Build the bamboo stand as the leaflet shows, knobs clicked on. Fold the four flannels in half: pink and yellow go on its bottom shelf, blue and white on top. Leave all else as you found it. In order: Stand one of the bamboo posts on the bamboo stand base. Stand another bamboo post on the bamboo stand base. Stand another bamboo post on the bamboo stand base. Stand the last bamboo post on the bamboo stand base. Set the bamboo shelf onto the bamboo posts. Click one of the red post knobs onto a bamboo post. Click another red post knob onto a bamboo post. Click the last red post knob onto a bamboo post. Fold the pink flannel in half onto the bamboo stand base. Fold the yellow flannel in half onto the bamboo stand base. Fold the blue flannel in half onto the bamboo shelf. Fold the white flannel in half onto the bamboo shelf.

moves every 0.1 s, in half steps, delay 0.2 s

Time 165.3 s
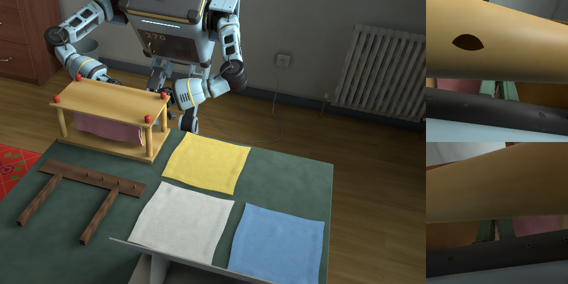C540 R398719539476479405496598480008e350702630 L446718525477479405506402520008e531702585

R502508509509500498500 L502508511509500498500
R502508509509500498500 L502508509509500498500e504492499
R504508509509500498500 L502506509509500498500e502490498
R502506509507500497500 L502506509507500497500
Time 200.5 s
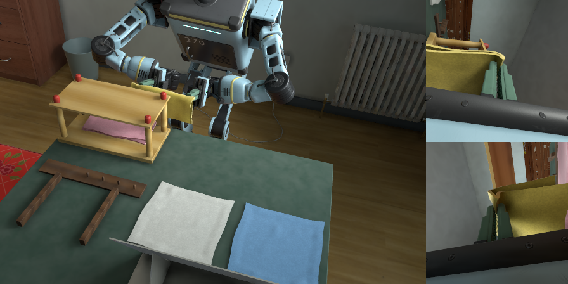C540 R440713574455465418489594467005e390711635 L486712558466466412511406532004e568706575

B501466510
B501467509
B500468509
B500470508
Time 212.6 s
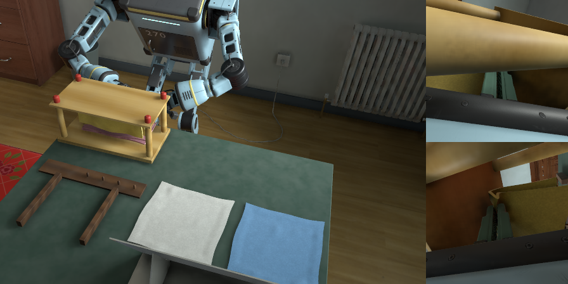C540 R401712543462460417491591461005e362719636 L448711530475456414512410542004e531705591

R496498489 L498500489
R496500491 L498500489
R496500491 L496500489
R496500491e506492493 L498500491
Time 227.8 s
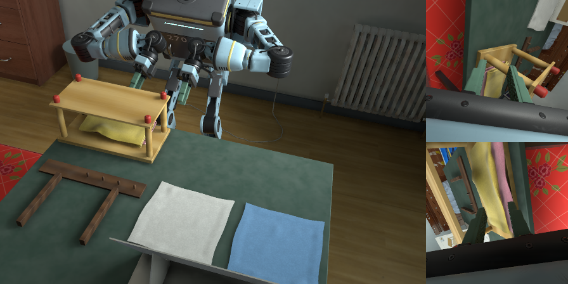C540 R438720572466562430517578561036e385704625 L485719558476564427486423438035e575684582

B501538499
B502538499
B502539499
B502539499
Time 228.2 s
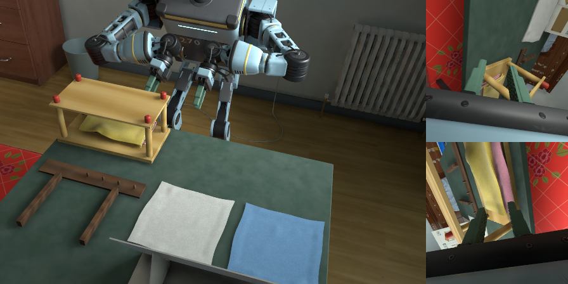C540 R453720567465562430517578561036e401704620 L500719553476564427485423438035e590684577

B502540499
B502540499
B502539498
B502538498
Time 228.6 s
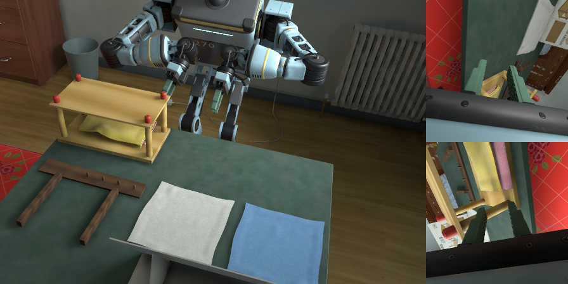C540 R469720562465562430517578561036e417704615 L516719548476564427485423438035e606684571

B502538499
B501537499
B501536499
B502534499
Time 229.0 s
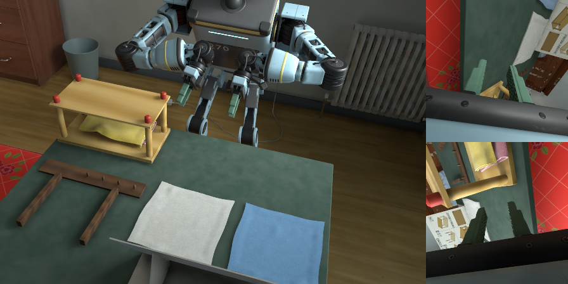C540 R485720557465562430517578561036e432704611 L531719543476564427485423438035e622684566

B502533499
B501531499
B501529499
B501527499
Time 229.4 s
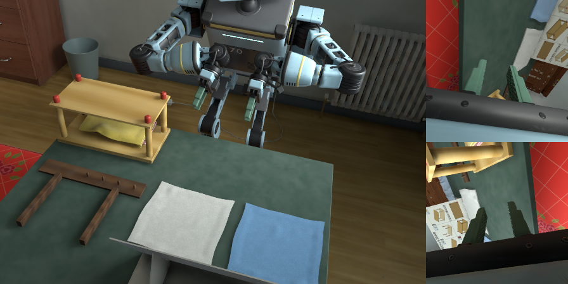C540 R498720553465562430518578561036e446704607 L545720538475564427485423438035e635684561

R498500500 B501525499
B501523499
B501520500
B501517500
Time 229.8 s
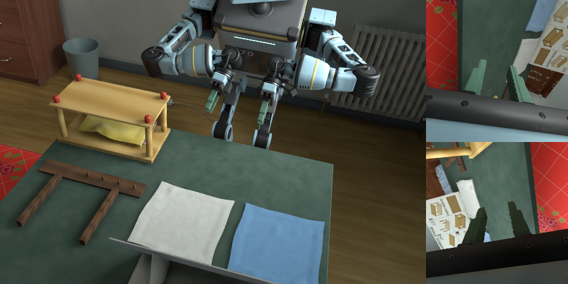C540 R509720550464562430518578561036e456704604 L556720535475564427485423438035e645684558

B501514500
B501512499
B500509499
B500506500
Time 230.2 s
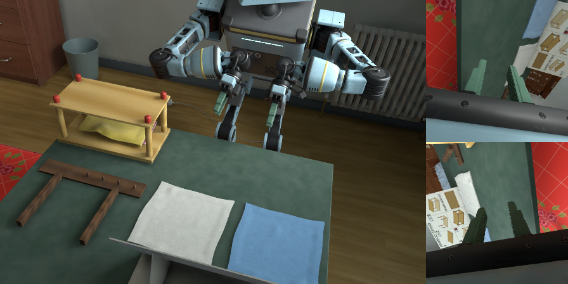C540 R516720547464562430518578561036e462704602 L562719532475564427485423438035e652684556

B500503500
B501502500
B503505500
B506509500
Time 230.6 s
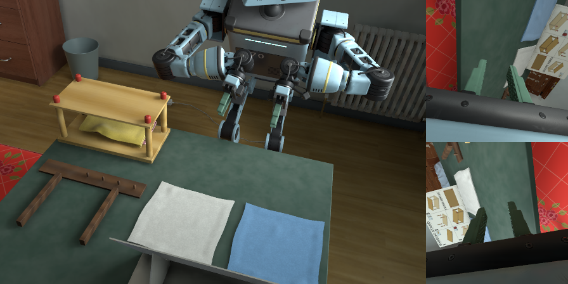C540 R518720547464562430518578560036e464704601 L564719532475564427484423438035e653684555

B509514500
B512519500
B514523500
B516527501
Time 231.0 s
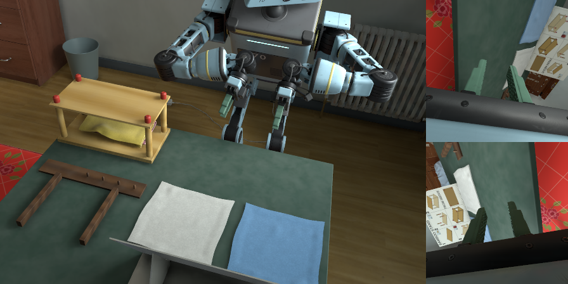C540 R521720543464562430518578560036e469704596 L568719528475564427484423438035e658684550

B519530501
B521533500
B522535500
B522536500
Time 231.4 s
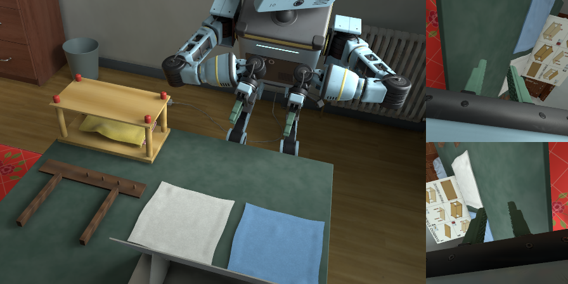C540 R531720532465562430518578560036e479704585 L578719517475564427485423438035e668684539

B523537500
B523537500
B523536501
B522535501
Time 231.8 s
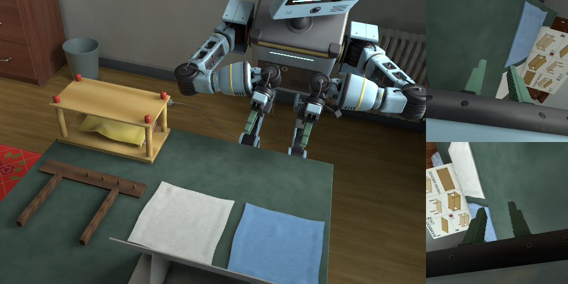C540 R546720516464562430518578561036e492704571 L592719502475564427485423438035e681684525

B521534500
B520532500
B518529500
B516525500
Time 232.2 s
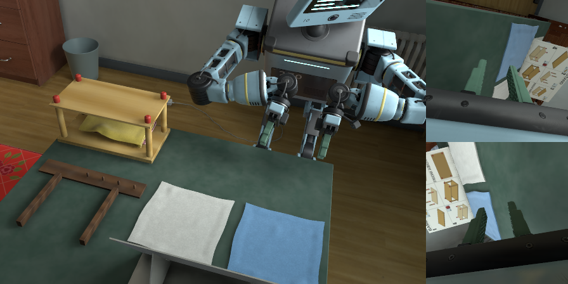C540 R558720503464562430518578561036e504704558 L604720489475564427485423438035e693684512

B514521500
B511517501
B508513500
B505508500
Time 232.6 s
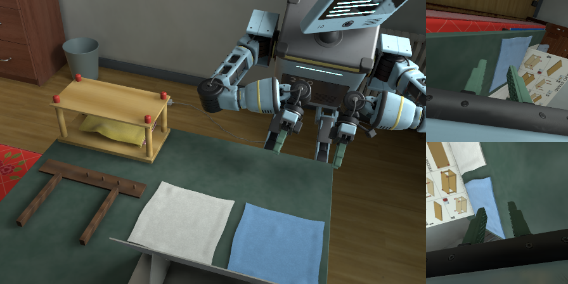C540 R565720495465562430518578561036e511704549 L612720481475564427485423438035e701684504

hold
hold
hold
hold
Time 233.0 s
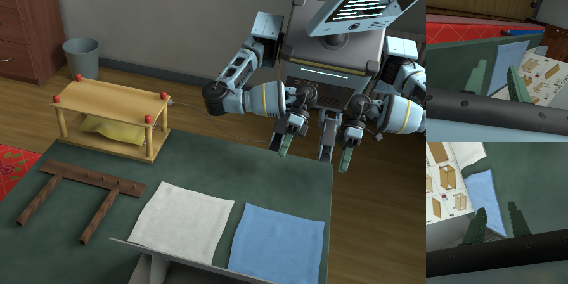C540 R567720493465562430518578561036e513704547 L614720478475564427485423438035e702684502

hold
hold
hold
R495502493502500498500 L495502493502500498500
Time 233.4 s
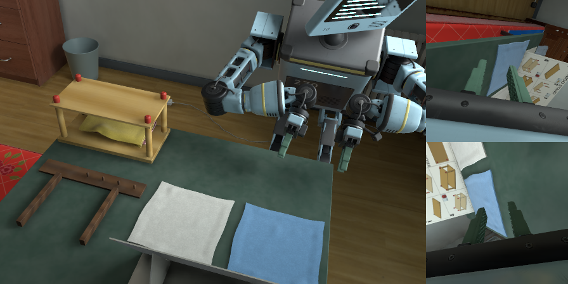C540 R567720493465562430518578561036e513704547 L614719478475564427485423438035e702684502

R491506484505498497500e489484504 L489506483507500497500
R482514468509498494500e481466504 L480512469511500496500
R474518456516498491500e478468506 L472520457515500495500
R470520447519496490500e482484508 L466524450518498493500
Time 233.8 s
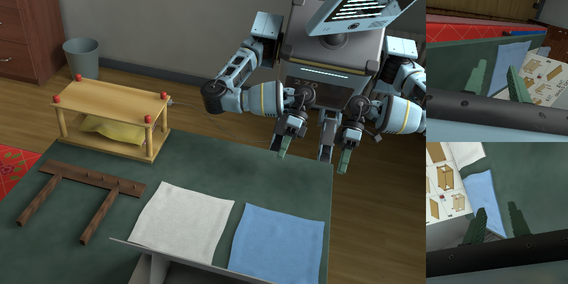C540 R564722488467567434519574565036e511701548 L611721474477569431483427433035e700684501

R467522444519494488503 L462522445520498492503
R467522442519494488500 L460522445520500492500
R467522442519496488500 L463522443520500492500
R469522442519496488500 L463522443520500492500
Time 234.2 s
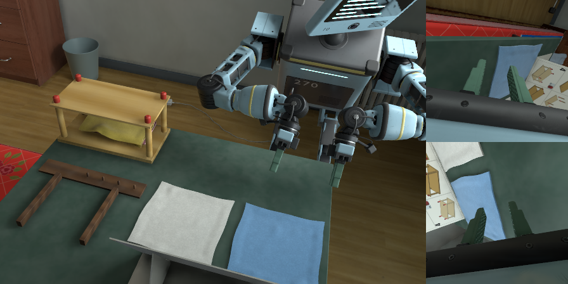C540 R558726477474577442522563575039e508699549 L604726463481578441480438424038e691685499

R469522442521496488500 L463520443520500494500
R467522442519494490500 L463520443520500494500
R469520444519494490500 L463520443518498492500
R470520447519496490500 L464520448518498492500
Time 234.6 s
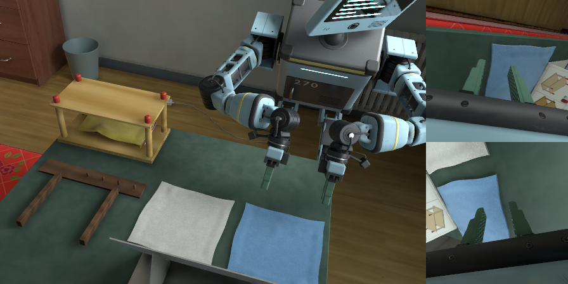C540 R551731464483587454524549584039e511698547 L596731451486588454477452415038e677686498

R474520450517496489500 L467520450518500493500
R480524461514498493500 L476520460513500495500
R487524475509498496500 L483520474509500496500
R493522484507498497500 L491522484507500497500
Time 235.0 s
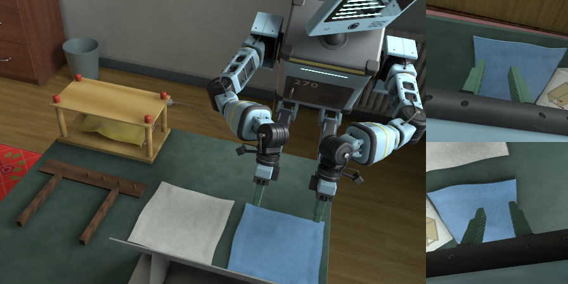C540 R546736453490594466525535590039e520696542 L589736440490594467475466409038e658687501

R496522491507500497500 L496522489504500499500
R499522494 L498522491504500499500
R499520494504500499500 L500520492504500499500
R499516496 L499514496502500498500
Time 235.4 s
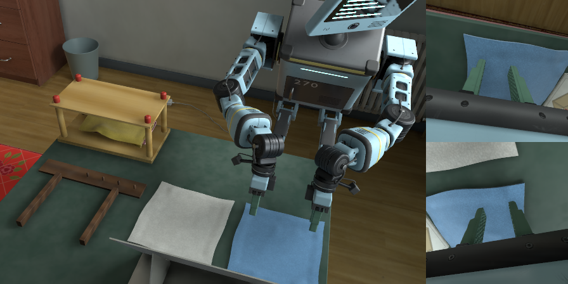C540 R545741451492595471525530592039e524697540 L588741438492596472475471408038e651688503

R501510496502500500500 L498508498
hold
hold
hold
